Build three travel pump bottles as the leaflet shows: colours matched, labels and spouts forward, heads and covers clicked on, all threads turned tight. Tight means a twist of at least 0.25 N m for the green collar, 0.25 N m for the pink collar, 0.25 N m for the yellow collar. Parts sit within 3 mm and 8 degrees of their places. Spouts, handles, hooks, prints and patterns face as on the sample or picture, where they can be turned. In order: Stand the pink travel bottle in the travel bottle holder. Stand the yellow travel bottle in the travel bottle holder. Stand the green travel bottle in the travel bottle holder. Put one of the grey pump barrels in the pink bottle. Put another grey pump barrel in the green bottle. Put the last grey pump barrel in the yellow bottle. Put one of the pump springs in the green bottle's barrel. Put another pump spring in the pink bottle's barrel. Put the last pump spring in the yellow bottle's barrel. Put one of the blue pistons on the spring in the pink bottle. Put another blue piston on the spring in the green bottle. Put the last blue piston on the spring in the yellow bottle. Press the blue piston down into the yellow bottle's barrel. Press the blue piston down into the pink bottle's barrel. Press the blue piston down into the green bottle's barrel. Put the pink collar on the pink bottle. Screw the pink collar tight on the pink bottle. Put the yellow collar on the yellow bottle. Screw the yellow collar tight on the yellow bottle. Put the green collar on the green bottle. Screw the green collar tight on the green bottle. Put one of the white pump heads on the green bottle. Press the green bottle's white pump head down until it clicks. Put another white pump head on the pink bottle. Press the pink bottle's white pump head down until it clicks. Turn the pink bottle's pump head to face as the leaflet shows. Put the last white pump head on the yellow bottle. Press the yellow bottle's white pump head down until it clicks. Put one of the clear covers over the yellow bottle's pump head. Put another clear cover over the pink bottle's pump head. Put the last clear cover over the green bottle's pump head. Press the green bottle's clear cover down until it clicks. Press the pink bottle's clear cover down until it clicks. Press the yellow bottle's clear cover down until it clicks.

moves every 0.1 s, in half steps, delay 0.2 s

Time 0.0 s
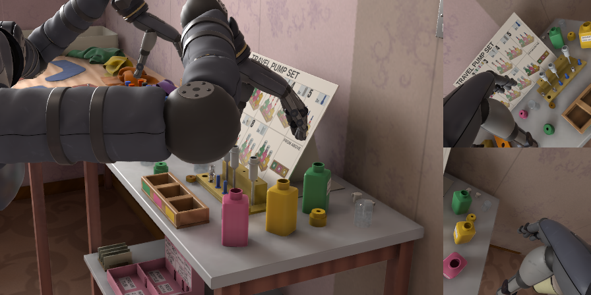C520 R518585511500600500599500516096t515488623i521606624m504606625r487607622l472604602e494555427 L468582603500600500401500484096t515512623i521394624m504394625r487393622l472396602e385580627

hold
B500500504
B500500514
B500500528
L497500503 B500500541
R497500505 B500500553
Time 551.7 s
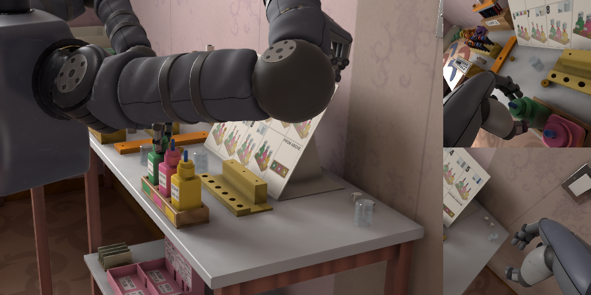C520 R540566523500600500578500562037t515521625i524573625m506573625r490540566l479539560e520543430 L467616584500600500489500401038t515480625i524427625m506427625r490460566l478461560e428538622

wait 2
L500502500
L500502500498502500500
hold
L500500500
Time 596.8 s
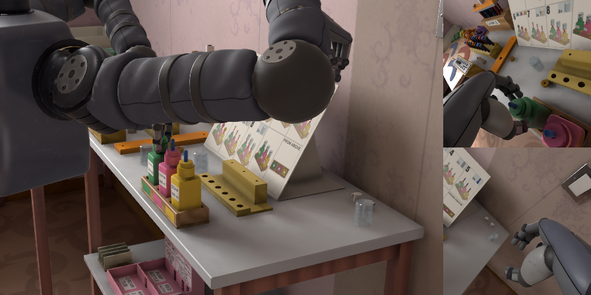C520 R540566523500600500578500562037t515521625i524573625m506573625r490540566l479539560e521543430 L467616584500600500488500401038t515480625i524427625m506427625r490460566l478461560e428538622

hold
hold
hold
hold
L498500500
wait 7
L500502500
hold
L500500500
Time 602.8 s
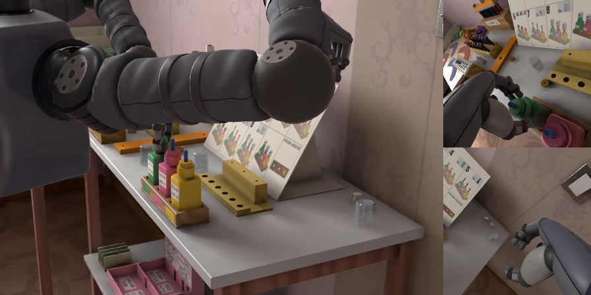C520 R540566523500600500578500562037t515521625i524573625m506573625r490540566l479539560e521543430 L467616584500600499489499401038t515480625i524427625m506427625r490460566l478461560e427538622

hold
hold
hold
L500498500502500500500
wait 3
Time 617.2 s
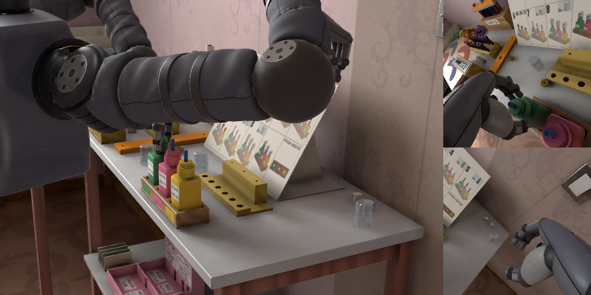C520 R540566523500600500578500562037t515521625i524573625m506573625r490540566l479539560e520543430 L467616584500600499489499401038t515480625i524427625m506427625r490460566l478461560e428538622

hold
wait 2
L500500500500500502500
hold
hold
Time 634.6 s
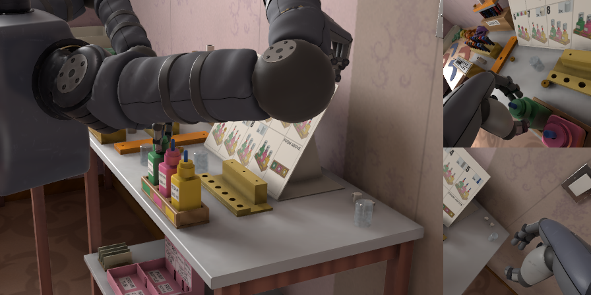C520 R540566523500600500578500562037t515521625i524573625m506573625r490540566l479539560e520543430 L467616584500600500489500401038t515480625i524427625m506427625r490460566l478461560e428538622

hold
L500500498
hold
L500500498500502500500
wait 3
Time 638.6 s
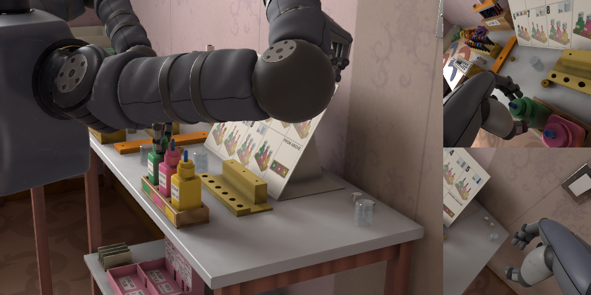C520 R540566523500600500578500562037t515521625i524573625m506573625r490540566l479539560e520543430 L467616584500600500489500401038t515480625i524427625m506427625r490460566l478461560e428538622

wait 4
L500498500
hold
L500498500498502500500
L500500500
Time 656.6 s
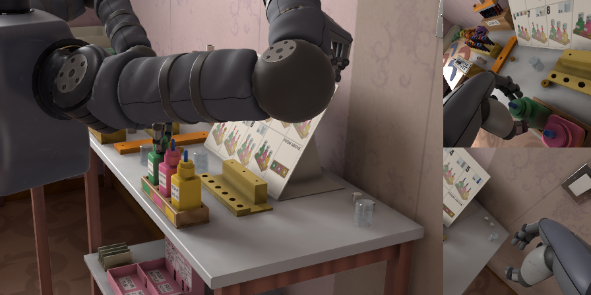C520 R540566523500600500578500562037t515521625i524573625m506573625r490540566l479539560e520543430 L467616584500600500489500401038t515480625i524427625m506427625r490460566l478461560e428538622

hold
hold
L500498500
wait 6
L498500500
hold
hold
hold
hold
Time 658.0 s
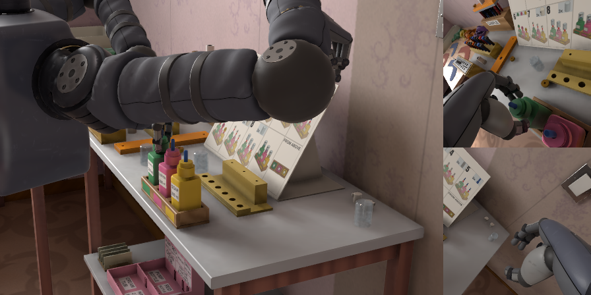C520 R540566523500600500578500562037t515521625i524573625m506573625r490540566l479539560e520543430 L467616584500600500489500401038t515480625i524427625m506427625r490460566l478461560e427538622

hold
L500500500
hold
hold
hold
hold
L502500500
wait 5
L498500500
hold
L498500500
hold
hold
hold
hold
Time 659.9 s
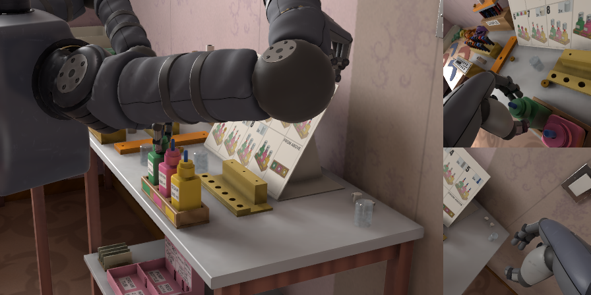C520 R540566523500600500578500562037t515521625i524573625m506573625r490540566l479539560e520543430 L467616584500600500489500401038t515480625i524427625m506427625r490460566l478461560e428538622

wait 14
L502500500500502500500
hold
L500498500
hold
hold
hold
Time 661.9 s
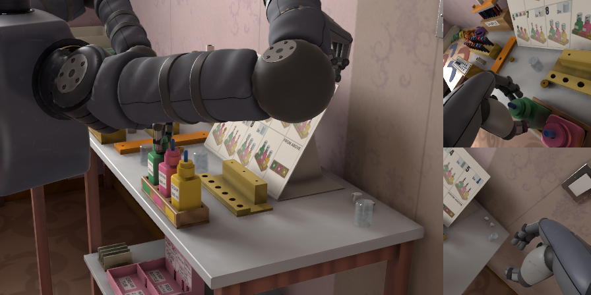C520 R540566523500600500578500562037t515521625i524573625m506573625r490540566l479539560e520543430 L467616584500600500488500401038t515480625i524427625m506427625r490460566l478461560e428538622

hold
hold
L500502500500498500500
L498502499
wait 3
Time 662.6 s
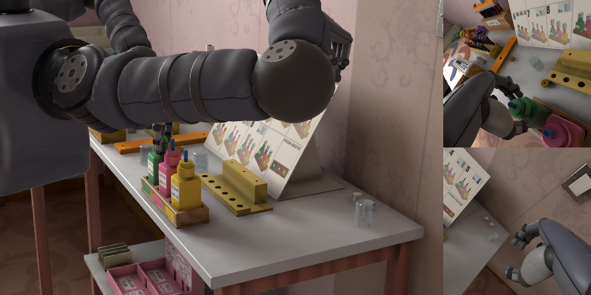C520 R540566523500600500578500562037t515521625i524573625m506573625r490540566l479539560e520543430 L467616584500600500489500401038t515480625i524427625m506427625r490460566l478461560e428538622

hold
hold
L500500502
L500498502e498490499
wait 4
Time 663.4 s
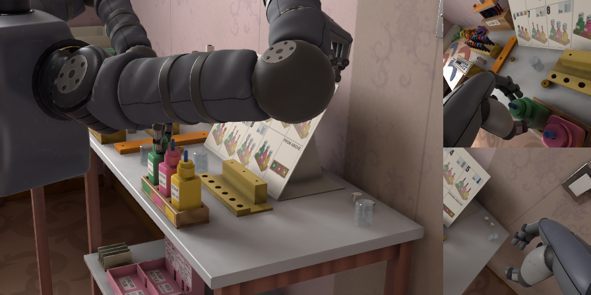C520 R540566523500600500578500562037t515521625i524573625m506573625r490540566l479539560e520543430 L467616584500600500489500401038t515480625i524427625m506427625r490460566l478461560e427537622

hold
hold
hold
L500502500
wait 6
L500498500
hold
hold
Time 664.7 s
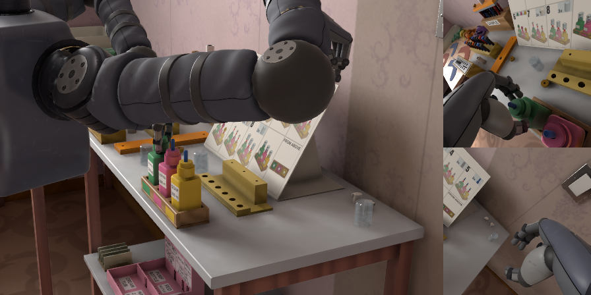C520 R540566523500600500578500562037t515521625i524573625m506573625r490540566l479539560e521543430 L467616584500600500489500401038t515480625i524427625m506427625r490460566l478461560e428537622

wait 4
L498500499
hold
hold
hold
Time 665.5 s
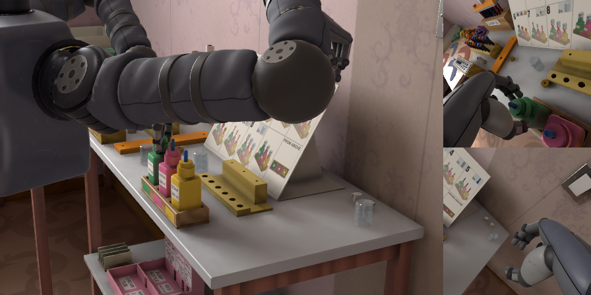C520 R540566523500600500578500562037t515521625i524573625m506573625r490540566l479539560e521543430 L467616584500600500489500401038t515480625i524427625m506427625r490460566l478461560e428537622

hold
hold
L500500502
hold
hold
L500500500
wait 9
L500500498
hold
hold
hold
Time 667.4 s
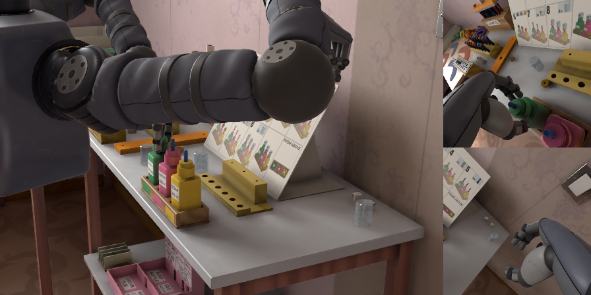C520 R540566523500600500578500562037t515521625i524573625m506573625r490540566l479539560e521543430 L467616584500600500489500401038t515480625i524427625m506427625r490460566l478461560e428537622

hold
hold
L500500502
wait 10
L498500500500502500500
hold
hold
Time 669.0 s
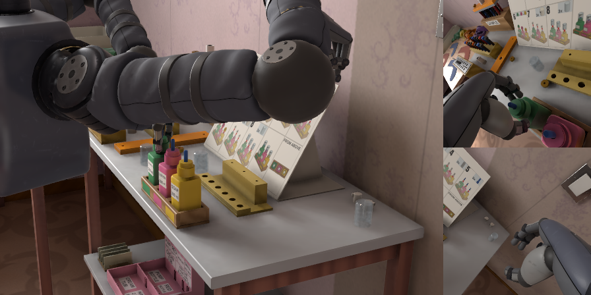C520 R540566523500600500578500562037t515521625i524573625m506573625r490540566l479539560e521543430 L467616584500600500488500401038t515480625i524427625m506427625r490460566l478461560e428537622

hold
hold
hold
L500498498
L500498498500498500500
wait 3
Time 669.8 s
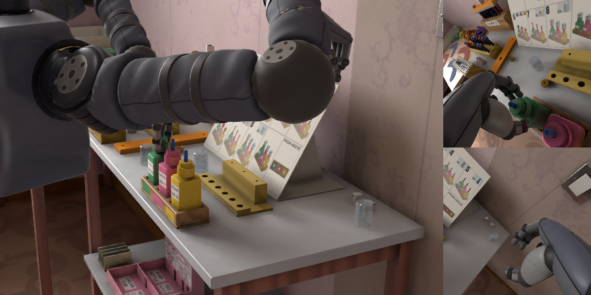C520 R540566523500600500578500562037t515521625i524573625m506573625r490540566l479539560e521543430 L467616584500600500488500401038t515480625i524427625m506427625r490460566l478461560e428537622

hold
L500500502
hold
hold
L500502500
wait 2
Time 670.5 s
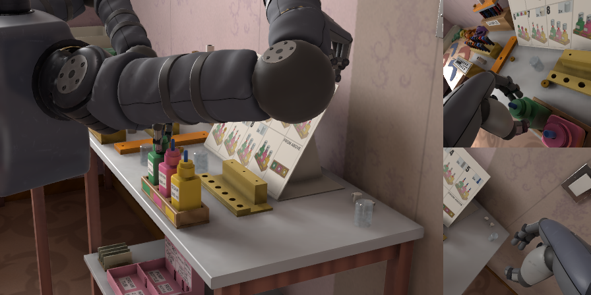C520 R540566523500600500578500562037t515521625i524573625m506573625r490540566l479539560e521543430 L467616584500600500489500401038t515480625i524427625m506427625r490460566l478461560e428537622

hold
hold
hold
L500498498
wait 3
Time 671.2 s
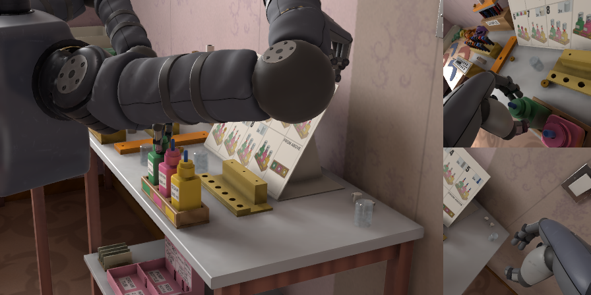C520 R540566523500600500578500562037t515521625i524573625m506573625r490540566l479539560e521543430 L467616584500600500489500401038t515480625i524427625m506427625r490460566l478461560e428537622

hold
hold
L499500502
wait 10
L500500498
hold
hold
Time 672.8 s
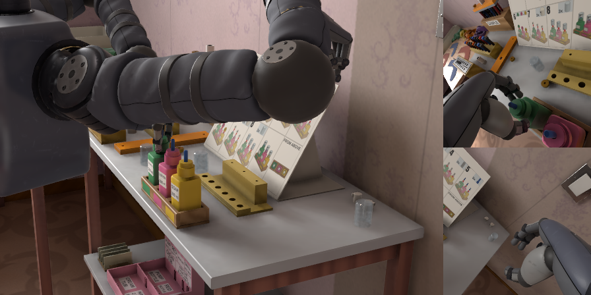C520 R540566523500600500578500562037t515521625i524573625m506573625r490540566l479539560e521543430 L467616584500600500489500401038t515480625i524427625m506427625r490460566l478461560e427537622

hold
hold
hold
hold
L500502502
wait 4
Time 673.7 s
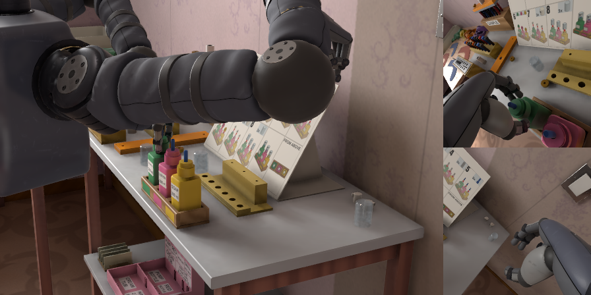C520 R540566523500600500578500562037t515521625i524573625m506573625r490540566l479539560e521543430 L467616584500600500489500401038t515480625i524427625m506427625r490460566l478461560e428538622

hold
L498498499500502500500
hold
L500498500
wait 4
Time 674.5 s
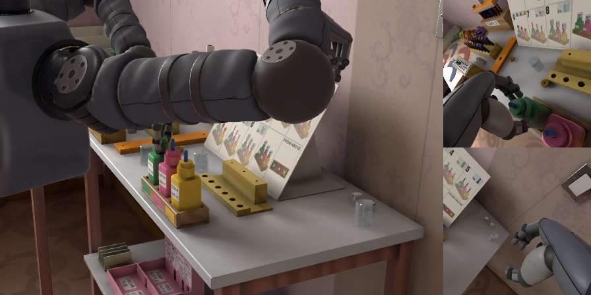C520 R540566523500600500578500562037t515521625i524573625m506573625r490540566l479539560e521543430 L467616584500600500488500401038t515480625i524427625m506427625r490460566l478461560e427537622

hold
L500500500500498500500
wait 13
L500502500
hold
hold
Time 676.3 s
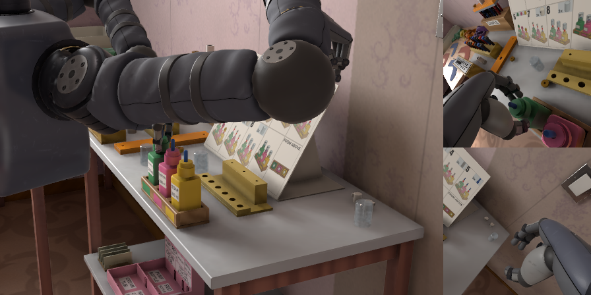C520 R540566523500600500578500562037t515521625i524573625m506573625r490540566l479539560e521543430 L467616584500600500489500401038t515480625i524427625m506427625r490460566l478461560e428537622

hold
hold
hold
L500498500
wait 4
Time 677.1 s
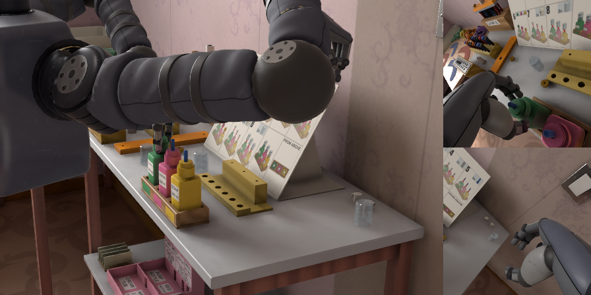C520 R540566523500600500578500562037t515521625i524573625m506573625r490540566l479539560e521543430 L467616584500600500489500401038t515480625i524427625m506427625r490460566l478461560e428537622

hold
hold
L498500500
hold
hold
hold
hold
hold
L500498500
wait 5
L500502500
hold
hold
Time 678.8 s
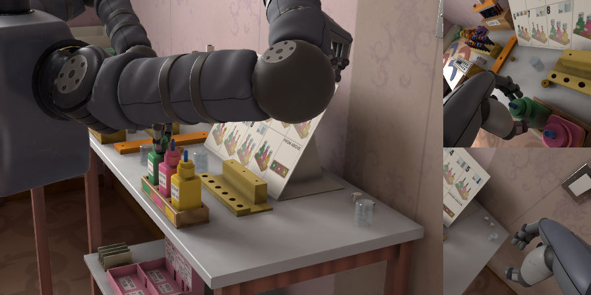C520 R540566523500600500578500562037t515521625i524573625m506573625r490540566l479539560e521543430 L467616584500600500489500401038t515480625i524427625m506427625r490460566l478461560e427537622

hold
hold
hold
L500500498500502500500
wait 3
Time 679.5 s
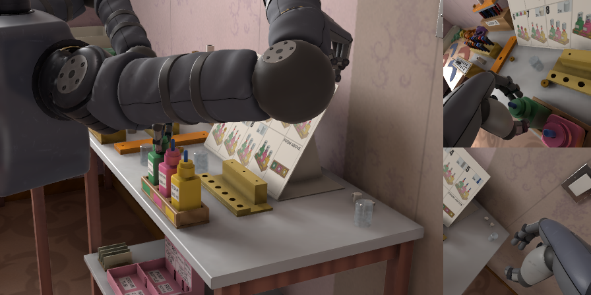C520 R540566523500600500578500562037t515521625i524573625m506573625r490540566l479539560e521543430 L467616584500600500488500401038t515480625i524427625m506427625r490460566l478461560e428538622

hold
hold
L500498502501498498500
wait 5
L498500500499500502500
hold
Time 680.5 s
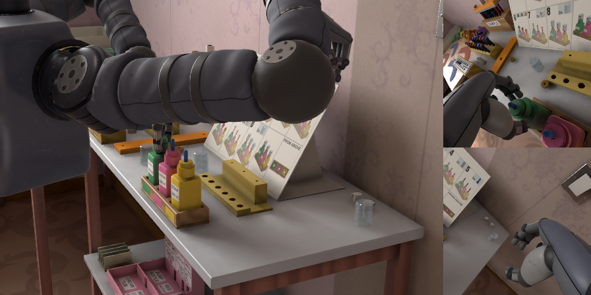C520 R540566523500600500578500562037t515521625i524573625m506573625r490540566l479539560e521543430 L467616584501600501489501401038t515480625i524427625m506427625r490460566l478461560e428537622

hold
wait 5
L500502498
hold
L500500500
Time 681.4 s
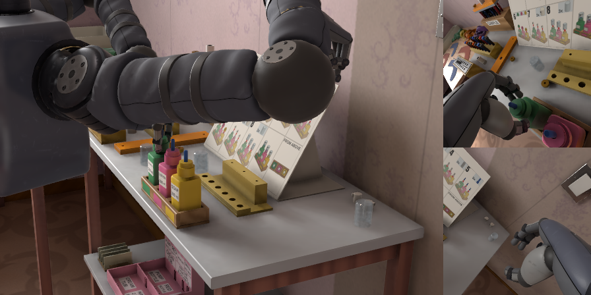C520 R540566523500600500578500562037t515521625i524573625m506573625r490540566l479539560e521543430 L467616584500600500489500401038t515480625i524427625m506427625r490460566l478461560e427537622

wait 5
L500498502
hold
hold
hold
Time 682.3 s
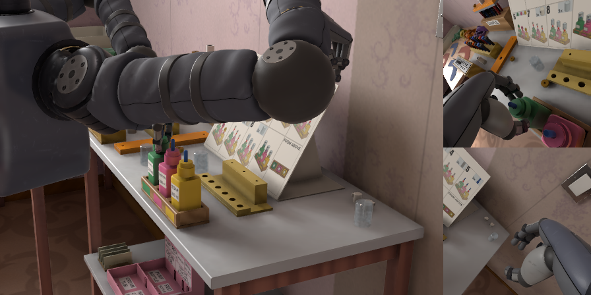C520 R540566523500600500578500562037t515521625i524573625m506573625r490540566l479539560e521543430 L467616584500600500489500401038t515480625i524427625m506427625r490460566l478461560e428538622

hold
hold
hold
L498502499
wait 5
L502498500500500498500
hold
hold
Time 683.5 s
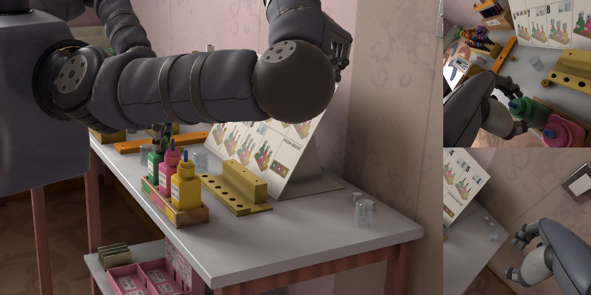C520 R540566523500600500578500562037t515521625i524573625m506573625r490540566l479539560e521543430 L467616584500600500489500401038t515480625i524427625m506427625r490460566l478461560e428538622

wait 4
L498500500500500502500
hold
L500500500
hold
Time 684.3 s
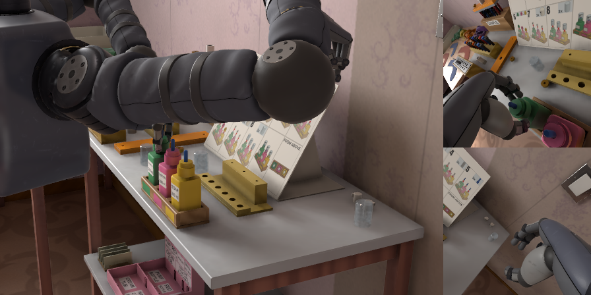C520 R540566523500600500578500562037t515521625i524573625m506573625r490540566l479539560e521543430 L467616584500600500489500401038t515480625i524427625m506427625r490460566l478461560e427538622

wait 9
L498502500
hold
hold
hold
hold
hold
L502498500
L502498501500502498500
hold
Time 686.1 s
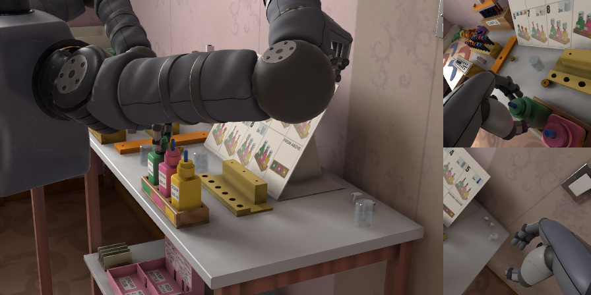C520 R540566523500600500578500562037t515521625i524573625m506573625r490540566l479539560e521543430 L467616584500600500489500401038t515480625i524427625m506427625r490460566l478461560e428538622

L498500500500500500500
hold
hold
hold
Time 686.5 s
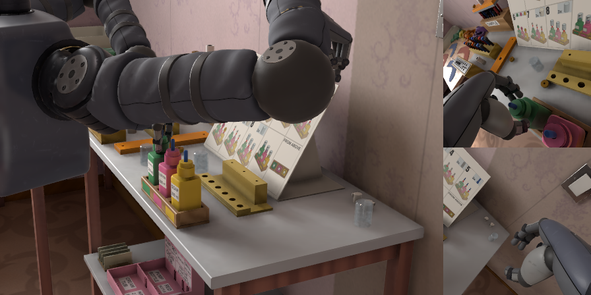C520 R540566523500600500578500562037t515521625i524573625m506573625r490540566l479539560e521543430 L467616584500600500488500401038t515480625i524427625m506427625r490460566l478461560e427538622

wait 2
L500500498
hold
L500498500500498500500
hold
L500500500
hold
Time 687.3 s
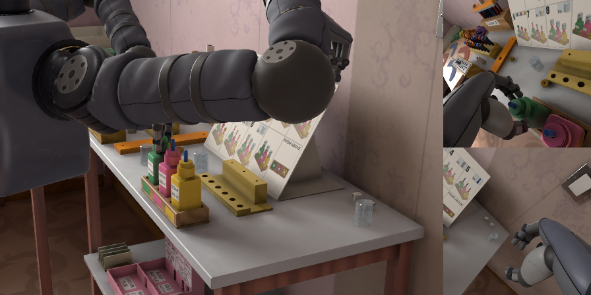C520 R540566523500600500578500562037t515521625i524573625m506573625r490540566l479539560e521543430 L467616584500600500489500401038t515480625i524427625m506427625r490460566l478461560e428538622

hold
hold
hold
L500500500500502502500
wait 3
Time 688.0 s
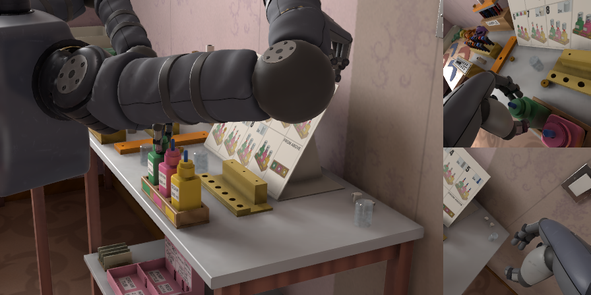C520 R540566523500600500578500562037t515521625i524573625m506573625r490540566l479539560e521543430 L467616584500600500488500401038t515480625i524427625m506427625r490460566l478461560e428538622

L498500500
L499500502
L499500502500498498500
hold
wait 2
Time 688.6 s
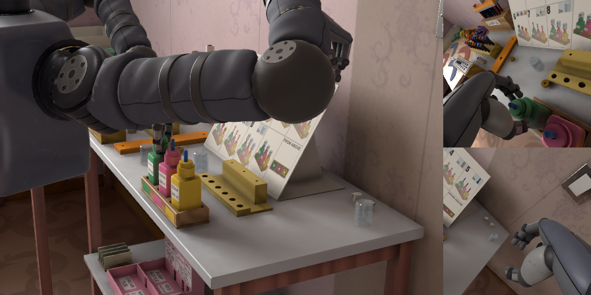C520 R540566523500600500578500562037t515521625i524573625m506573625r490540566l479539560e521543430 L467616584500600500489500401038t515480625i524427625m506427625r490460566l478461560e427538622

hold
hold
hold
L500500498502502500500
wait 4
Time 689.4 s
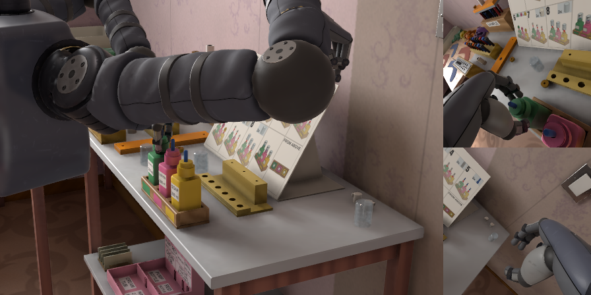C520 R540566523500600500578500562037t515521625i524573625m506573625r490540566l479539560e521543430 L467616584500600501488501401038t515480625i524427625m506427625r490460566l478461560e428538622

hold
L500500502498500500500
L500500502499498502500
hold
L500500500500500500500
hold
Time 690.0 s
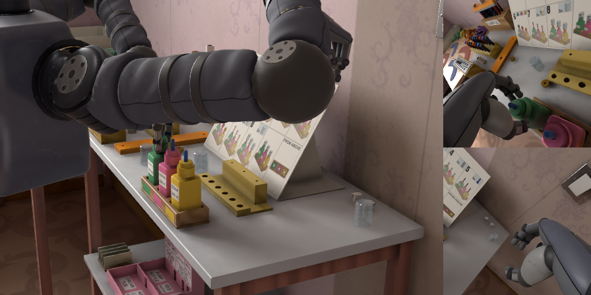C520 R540566523500600500578500562037t515521625i524573625m506573625r490540566l479539560e521543430 L467616584500600500489500401038t515480625i524427625m506427625r490460566l478461560e427538622

hold
hold
hold
L500498498
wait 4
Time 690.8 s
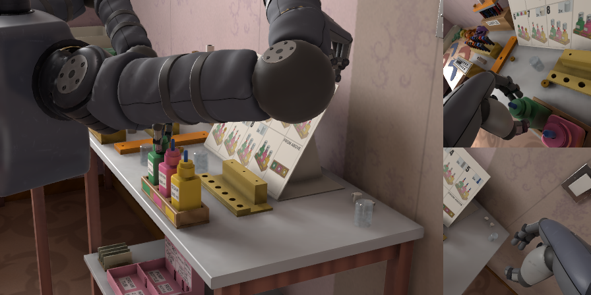C520 R540566523500600500578500562037t515521625i524573625m506573625r490540566l479539560e521543430 L467616584500600500489500401038t515480625i524427625m506427625r490460566l478461560e428538622

hold
hold
L500502500
L498502500500502498500
hold
L500500500500500500500
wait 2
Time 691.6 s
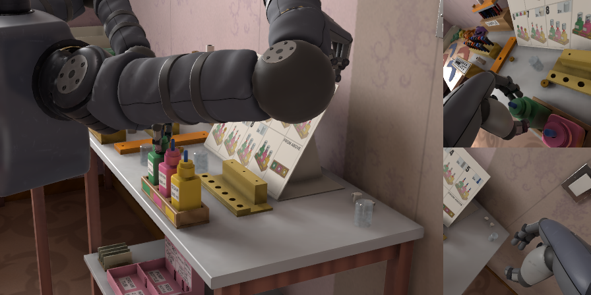C520 R540566523500600500578500562037t515521625i524573625m506573625r490540566l479539560e521543430 L467616584501600500488500401038t515480625i524427625m506427625r490460566l478461560e427538622

hold
hold
hold
L500498500
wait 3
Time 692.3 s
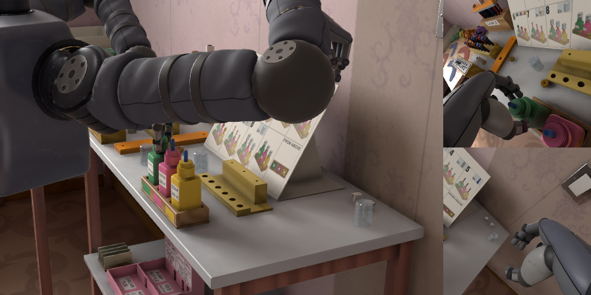C520 R540566523500600500578500562037t515521625i524573625m506573625r490540566l479539560e521543430 L467616584500600500488500401038t515480625i524427625m506427625r490460566l478461560e428538622

hold
hold
L498500500
L498500500500498502500
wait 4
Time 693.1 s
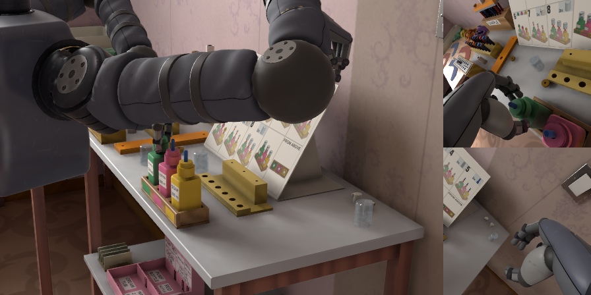C520 R540566523500600500578500562037t515521625i524573625m506573625r490540566l479539560e521543430 L467616584499600500489500401038t515480625i524427625m506427625r490460566l478461560e428538622

hold
L500500500500502498500
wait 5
L500500502
hold
hold
hold
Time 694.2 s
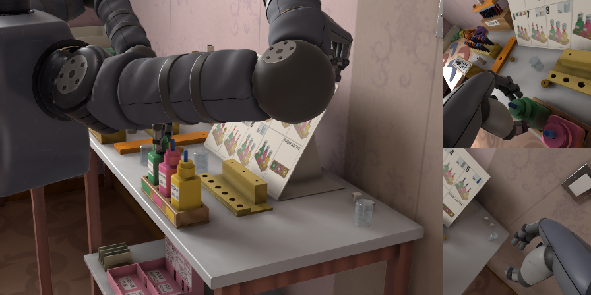C520 R540566523500600500578500562037t515521625i524573625m506573625r490540566l479539560e521543430 L467616584500600500488500401038t515480625i524427625m506427625r490460566l478461560e427538622

hold
hold
L500500498500498500500
hold
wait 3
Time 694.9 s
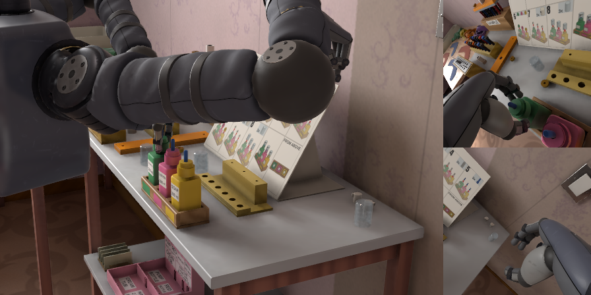C520 R540566523500600500578500562037t515521625i524573625m506573625r490540566l479539560e521543430 L467616584500600500489500401038t515480625i524427625m506427625r490460566l478461560e428538622

hold
hold
L498500500502500501500
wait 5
L500500500498502499500
L502498500
